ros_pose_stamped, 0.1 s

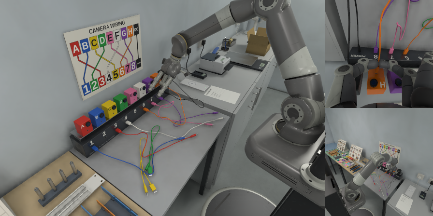R 709 65 990, 24 16 -96, -28 96 8, 0, tips 0 -13 158, 30 122 159, 0 9 161, -30 121 160. Base. Camera 1 725 1558, 59 -54 -60, -67 -75 1
pose: {position: {x: 0.7094, y: 0.0649, z: 0.9904}, orientation: {x: -0.136, y: 0.980, z: 0.061, w: 0.133}}
gripper: {position: 0.0000}
thumb: {thumb_x: 0.0000, thumb_y: -0.0134, thumb_z: 0.1585}
index: {index_x: 0.0303, index_y: 0.1220, index_z: 0.1595}
middle: {middle_x: 0.0000, middle_y: 0.0090, middle_z: 0.1609}
ring: {ring_x: -0.0303, ring_y: 0.1212, ring_z: 0.1602}
base: {forward: 0.0000, left: 0.0000, turn_left: 0.000}

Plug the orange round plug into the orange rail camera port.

pose: {position: {x: 0.7102, y: 0.0657, z: 0.9932}, orientation: {x: -0.136, y: 0.980, z: 0.061, w: 0.133}}
gripper: {position: 0.0003}
thumb: {thumb_x: 0.0000, thumb_y: -0.0100, thumb_z: 0.1559}
middle: {middle_x: 0.0000, middle_y: 0.0015, middle_z: 0.1564}
ring: {ring_x: -0.0303, ring_y: 0.1217, ring_z: 0.1592}
